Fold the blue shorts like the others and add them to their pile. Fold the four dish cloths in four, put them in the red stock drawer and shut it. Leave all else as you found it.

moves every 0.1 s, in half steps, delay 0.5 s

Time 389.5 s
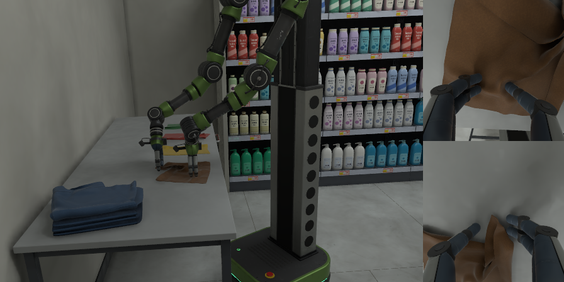C518 R430663667500600500493500600044t500469645i512530646m488530647e496560713 L473663645500600500496500600039t500529645i512472646m488472647e544557630

R502506499 L504506499
R502506499 Lt500501500
Rt500505500i500495500m500495500 Li500499501
R502504499 L504504499m500500501
hold
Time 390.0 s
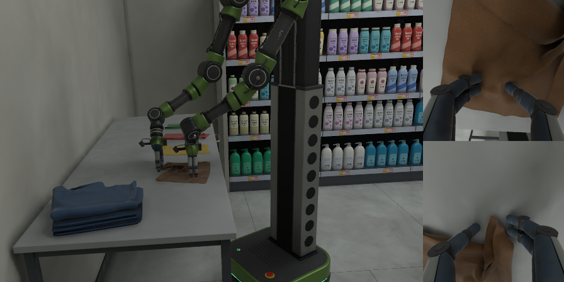C518 R430664667500600500493500600044t500469645i512530646m488530646e495560713 L472664645500600500496500600039t500528645i512473646m488472646e542557630

Rt500505500i500496500m500496500
Ri500496500m500496500 Li500498501
Rt500505500i500496500m500496500
Ri500496500m500496500
Rt500504500i500496500m500496500 L504504501t500501501i500497501
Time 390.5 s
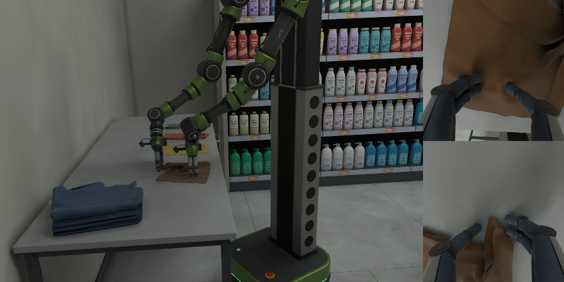C518 R430664667500600500493500600037t500472645i512526646m488527646e494560712 L472664644500600500496500600039t500529645i512473646m488472646e542556630

Rt500504500i500496500m500496500 Lm500499501
R505504503t500504500i500496500m500496500
Rt500504500i500496500m500496500
Rt500504500i500496500m500496500
Rt500504500i500496500m500496500 L506504500
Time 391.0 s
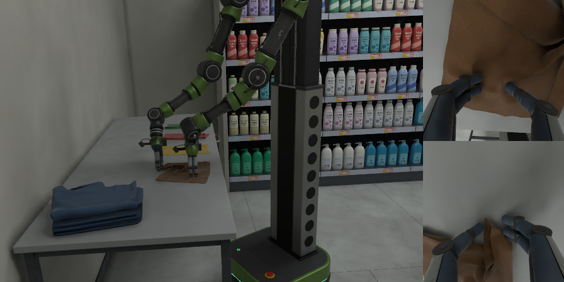C518 R430664667500600499493501600028t500476645i512521646m488522646e494560713 L472664644500600500496500600039t500529645i512473646m488473646e542556630

Rt500504500i500496500m500496500 Lm500498500
Rt500504500i500496500m500496500 Li500497500
R505506503t500504500i500496500m500496500
Rt500504500i500496500m500496500
R505504503t500499500i500496500m500496500
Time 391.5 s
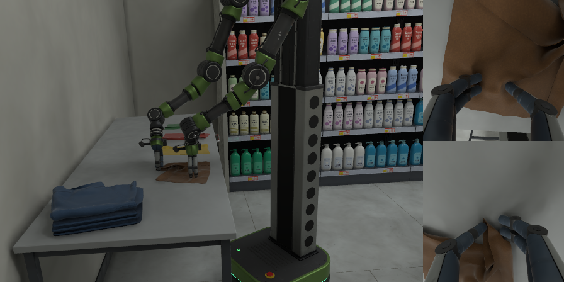C518 R430664667500600499493501600019t500480645i512516646m488517646e495560713 L472664645500600500496500600040t500529646i512472647m488472647e542557630

Ri500496500m500496500
Ri500496500m500496500 Li500499501
Ri500496500m500496500 Lt500501500
Ri500496501m500496501 Li500500501
R504504501i500496500m500496500
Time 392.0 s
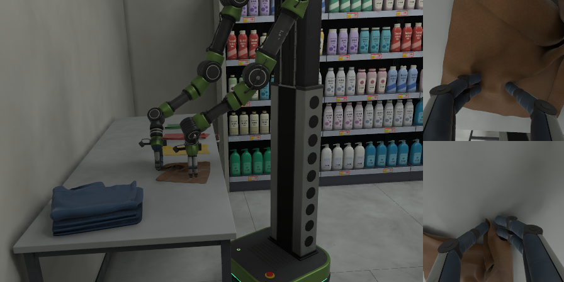C518 R430664667500600499493501600010t500483645i512510646m488511646e495560713 L472664645500600500496500600041t500529646i512471647m488472647e542557630

Ri500496500m500496500 Lt500500499
Rt500499500i500495500m500495500 L504506501i500501500
Lm500500501
Rt500499500i500501500m500501500 L504504501
Rt500511497i500494497m500494497
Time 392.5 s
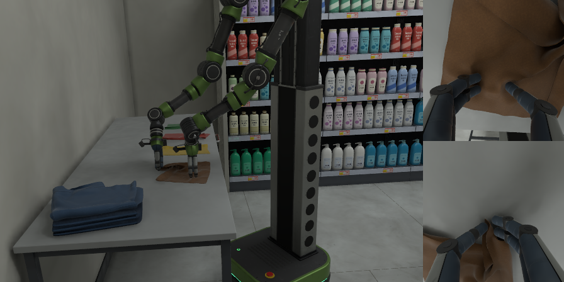C518 R430664667500600499493501600007t500481645i512505647m488506646e495560713 L472664645500600500496500600041t500529646i512471647m488471647e543557630

Rt500521491i500486492m500486492
R504504501t500527486i500480488m500480488 Li500501500
Rm500481489
hold
R503504501
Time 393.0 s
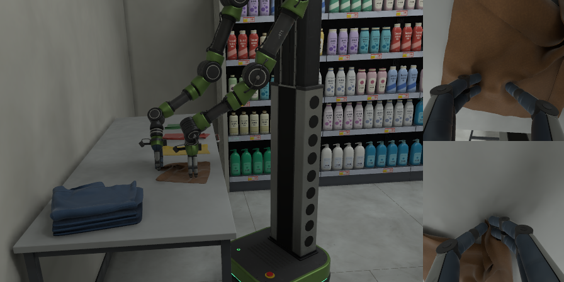C518 R430664667500600499493501600002t500482644i512500646m488502646e495560713 L472664645500600500496500600040t500529645i512471647m488472647e542557630

Rt500522489
Li500501500
Lt500500501
hold
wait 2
Lm500501500
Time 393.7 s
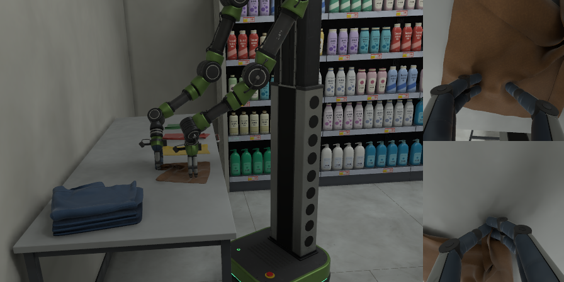C518 R430665667500600499493501600000t500488642i512496644m488499644e494560712 L472664645500600500496500600040t500529645i512472647m488472647e542556630

Lm500501500
R500498500 Lm500501500
R501498502 Lm500500499
R501496502 Lm500499500
R501488504502502499500 Lm500499500
R500480506502504499500 Lt500501500
R496472508
R495468510501506502500
R494468515500506500500 Li500499501m500500501
R494472519500508500500
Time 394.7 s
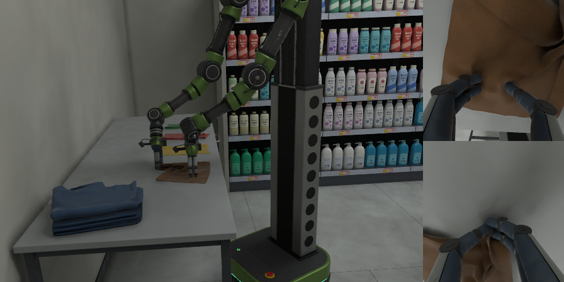C518 R430664668500600500493500600000t500488642i512496644m488499644e495560713 L472664645500600500496500600039t500529646i512473646m488472646e542557630

R494478525502512499500
R494486532502518499500
R493490536500522500500
R494492540500524500500
R495494542501522502500
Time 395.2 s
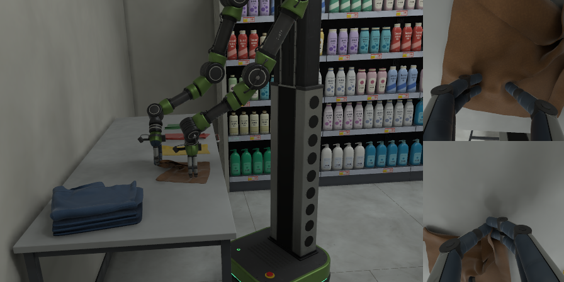C518 R428658670500600500497500600000t500488642i512496644m488499644e499562715 L472664645500600500496500600039t500529645i512473647m488472647e542557630

R494496540501520502500
R498498537501516502500
R498498532500514500500 Li500498500
R498498526500512500500 Lm500499500
R499498522
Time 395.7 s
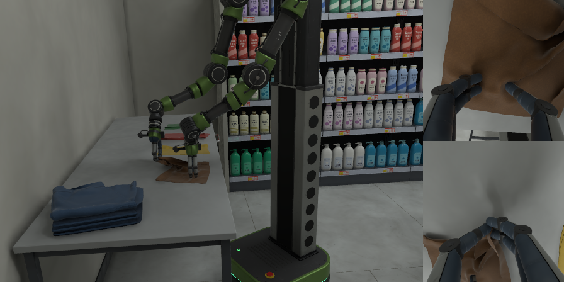C518 R427656677500600500511500599000t500488642i512496644m488498644e503563719 L472664645500600500496500600039t500529645i512473647m488472647e542557630

R501498515502506499500
hold
hold
hold
hold
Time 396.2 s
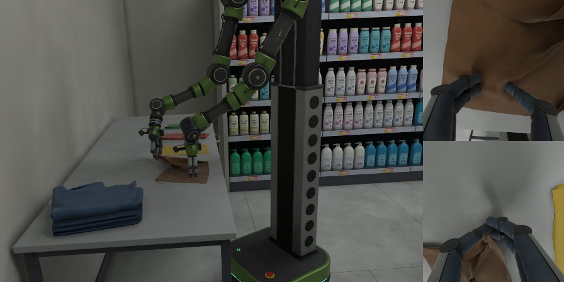C518 R426656684500600500521500598000t500488642i512496644m488498644e506564721 L472664645500600500496500600040t500529645i512472646m488472646e542557630

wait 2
R501500502
R501502504498502501500
R501504508498504501500
R499504511500506500500 Li500499501
R500504513500506500500 Lm500500501
R500504513500506500500
R500506513500506500500 Lt500501501
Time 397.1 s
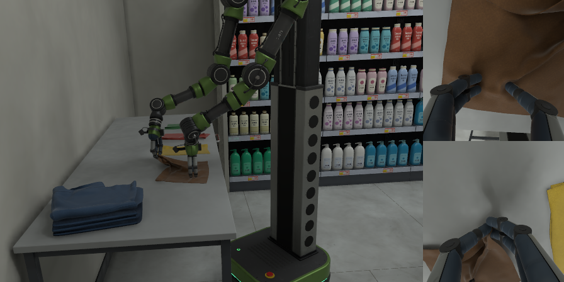C518 R426656685500600501522499597000t500488642i512496644m488498644e506564721 L472664645500600500496500600040t500529645i512472646m488472646e542557630

R500506513501506502500
R498506513501506502500
R499504515500506500500 Lt500501500
R499504515500506500500
R498504513500506500500
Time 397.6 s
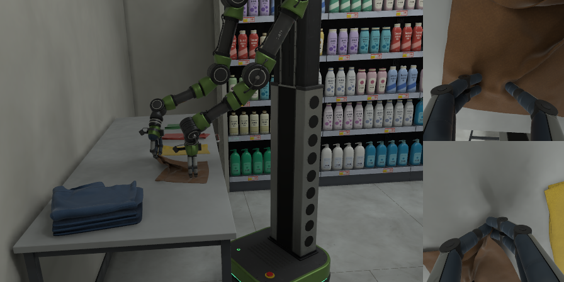C518 R425657687500600500526499597000t500488642i512496644m488498644e506564722 L472664645500600500496500600040t500529645i512472647m488472647e542557630

R500506513500506500500 L506504500
R500504513500506500500 Li500498500
R499504511
R501502508500504500500 Lm500499500
hold
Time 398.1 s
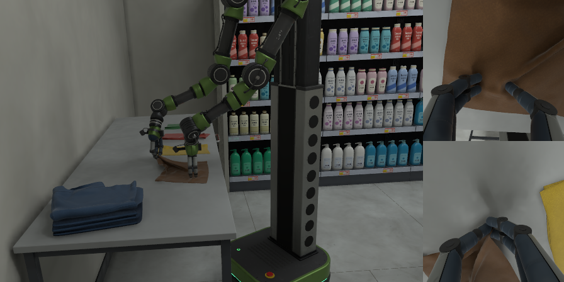C518 R425658690500600500530500595000t500489642i512496644m488498644e506564722 L472664645500600500496500600040t500529646i512472647m488472647e542557630

Li500499500
hold
hold
hold
R501504502501506502500
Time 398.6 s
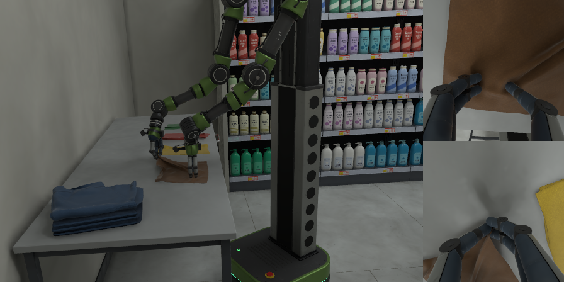C518 R424660692500600500534500594000t500489642i512496644m488498644e506564723 L472664645500600500496500600041t500530646i512471647m488472647e542557630

R499510503501512502500 Li500500501
R499514504 Lt500500499
R499516504
R499514504
R499512503t500521489i500484491m500484491 Lt500499500
R501508502t500515493i500493495m500492495
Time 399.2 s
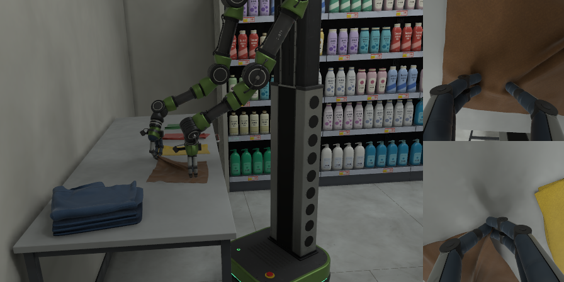C518 R424660693500600500535500594000t500489642i512496644m488498644e506564723 L472664645500600500496500600041t500530646i512471647m488472647e542557630

Rt500502499i500509500m500508500 Lt500500501i500501500
Rt500493503i500516502m500517503
Rt500491503i500519502m500520502
Rt500490504i500518503m500517503 L506504500m500500501
Rt500496501i500510501m500508501 Lm500500501
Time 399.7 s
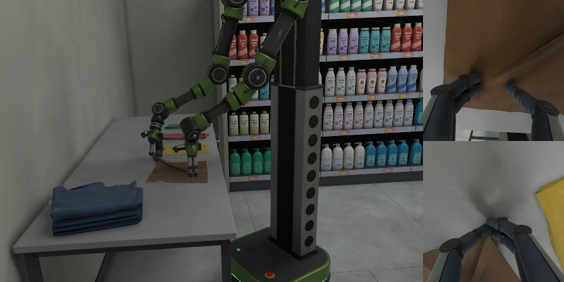C518 R424663693500600500539500592000t500489642i512497644m488498644e504564722 L472664645500600500496500600040t500529645i512472647m488472647e543557630

Ri500504500
Rm500499500
Ri500499500 Lm500499500
hold
hold
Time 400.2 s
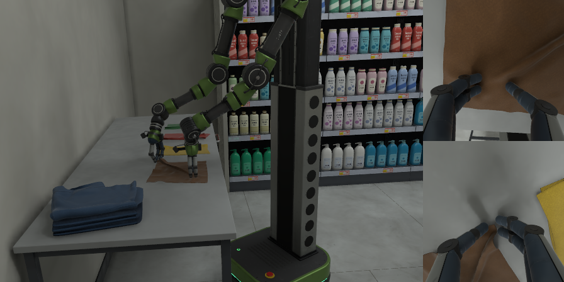C518 R424664694500600500539500592019t500481646i512517646m488518646e504564722 L472664645500600500496500600040t500529646i512472647m488472647e542557630

hold
R501492502t500499500i500501500m500502500 L506498500i500499500
R499484503500498500500t500496500i500504500m500504500 L506490500t500501499i500498500m500498500
R496474506499496498500 L506480500502502499500
R494464506499494498500t500496500i500504500m500504500 L504468499t500502500i500497500m500497500
R494458506500492500500t500495500i500505500m500505500 L504460499501504502500i500498500
R497454503500490500500 L504458499500504500500t500502500i500498500
R499452496500488500500t500496500i500505500m500505500 L504456501500504500500t500502500
R502448487500486500500t500496500i500504500m500504500 L508456504500506500500t500502500i500498500m500498500
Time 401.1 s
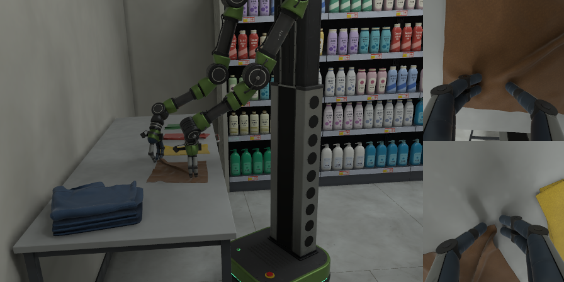C518 R423662694500600500538500592024t500479645i512520646m488520647e505564723 L472663645500600500496500600041t500530645i512471647m488471646e544558630

R504448475500484500500t500496500i500504500m500504500 L509458508
R508450466500482500500t500496500i500504500m500504500 L514458510500506500500t500502500i500498500m500498500
R512454454500482500500t500497500 L516460511500506500500
R514456442500484500500t500496500i500504500m500504500 L520464515t500502500i500498500m500498500
R516460429500484500500 L521468518500506500500
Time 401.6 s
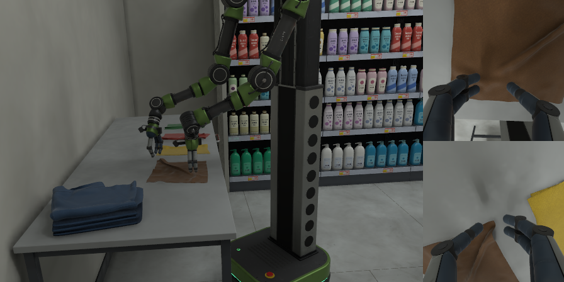C518 R422654694500600500532500595036t500473645i512526646m488526647e507565723 L473656645500600500499500600046t500532645i512469647m488469646e551560631

R517464418500484500500t500497500i500504500m500504500 L524472521t500502500i500498500m500498500
R518472414500484500500 L525478523500506500500
R520478415500486500500t500498500i500503500 L524484521
R520486422499488498500 L523490520500504500500
R516490429499490498500t500498500m500502500 L520492516
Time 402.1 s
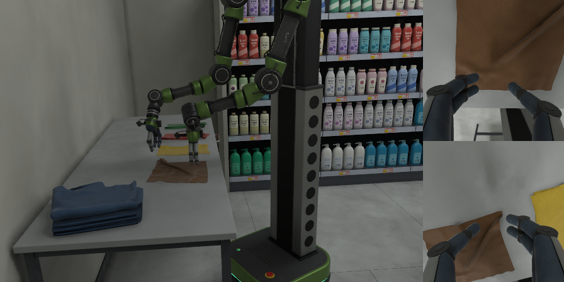C518 R423644686500600500521500598046t500467645i512531647m488531647e508565722 L475648647500600500503500600051t500534645i512467646m488467646e557563632

R514494442498492501500 L517494513
R513496456498494501500m500501500 L514498510502502499500
R508496472 L509498508
hold
R503498495
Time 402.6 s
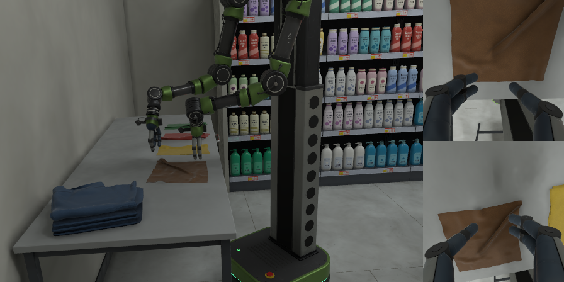C518 R427640669500600501511499599053t500465645i512535646m488534647e507564718 L480644651500600500506500600053t500536645i512465646m488465646e562564633

hold
hold
R506504500 L500502500
R508512499 L501506502
R511522496 L499514504498502501500
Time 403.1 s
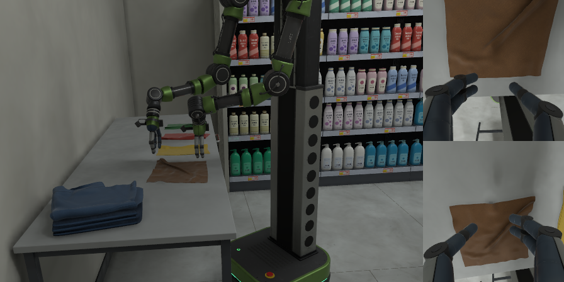C518 R428639662500600500507500600054t500463645i512535646m488535647e506564716 L481643653500600501507499600053t500536645i512465646m488465646e564565633

R513530496500502500500 L498520507
R515540495 L497528509500504500500
R518548496500504500500 L497536509
R516554497 L499542509500504500500
R514556497500504500500 L498546507
R509556497 L499548504
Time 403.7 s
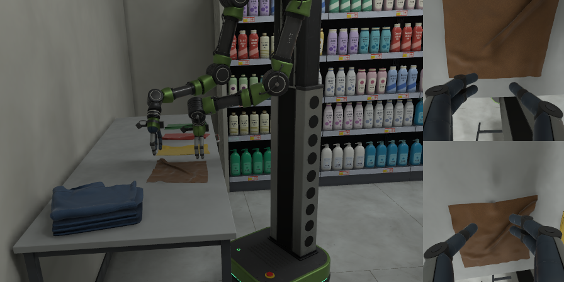C518 R430642661500600500508500600054t500463645i512535646m488535647e506564716 L481646654500600500508500600053t500536645i512465646m488465646e562564633

R506556498 L501550504500502500500
R504550499 L503546501
R502544499 L503542501
R503534501 L502534499501500502500
R503524501 L504526499
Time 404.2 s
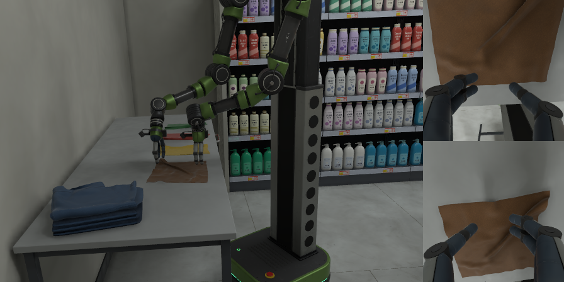C518 R432653661501600500510500599054t500463645i512535646m488535647e504563714 L480654656500600500510500600053t500536645i512465646m488465646e557563634

R503514501 L504516499
hold
hold
hold
hold
